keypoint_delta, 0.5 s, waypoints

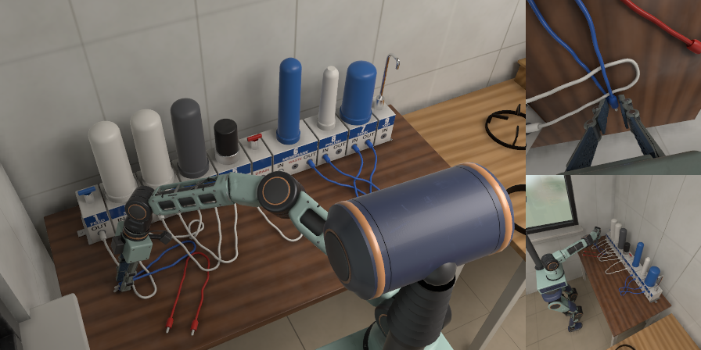R -383 1259 776, -31 93 -17, 49 0 -87, 25. Base. Camera 1298, -1 74 68, 100 1 0

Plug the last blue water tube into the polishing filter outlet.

R499499499514501480490501523
